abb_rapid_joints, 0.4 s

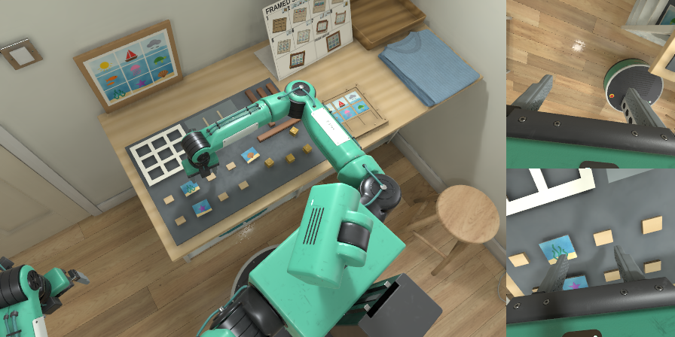R joints 85 16 -86 99 86 -94 97, 531 19 71, 0 -1 -100, -26 -96 1, 69. L joints 6 103 12 109 109 -102 22, 423 523 266, 0 0 -100, 0 -100 0, 110. Torso joints 554. Base. Camera 75 247 1188, 29 -30 -91, -67 -74 3
T_ROB_R: MoveAbsJ [85.0,16.4,-86.0,98.8,85.6,-93.9,97.4], vmax, fine, tool0;
T_ROB_R: g_MoveTo 68.6;
T_ROB_L: MoveAbsJ [6.4,103.2,11.9,109.4,108.9,-102.4,22.1], vmax, fine, tool0;
T_ROB_L: g_MoveTo 110.0;
Set_torso [553.5];
Set_base [0.0,0.0,0.0];

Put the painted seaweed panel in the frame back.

T_ROB_R: MoveAbsJ [84.5,8.4,-87.2,90.2,84.2,-92.2,89.5], vmax, fine, tool0;
T_ROB_L: MoveAbsJ [6.3,103.5,12.1,109.3,109.2,-102.4,22.2], vmax, fine, tool0;
Set_torso [551.9];
